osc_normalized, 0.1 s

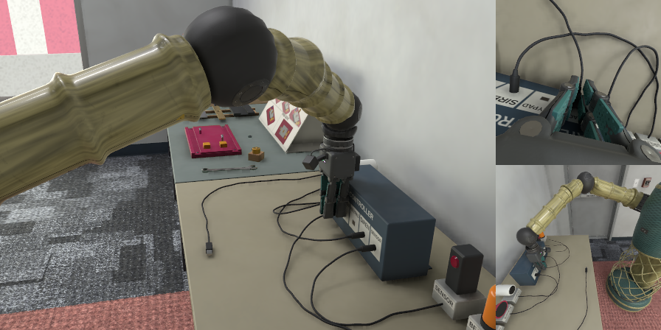R 933 8 68, -1 0 -100, 27 96 0, 11. Base. Camera 331 -754 557, 42 83 -37, 89 -45 -1

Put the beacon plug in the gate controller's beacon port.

[0.014, -0.003, 0.000, 0.000, 0.000, 0.000, 0.99, -0.002, 0.000, 0.001]
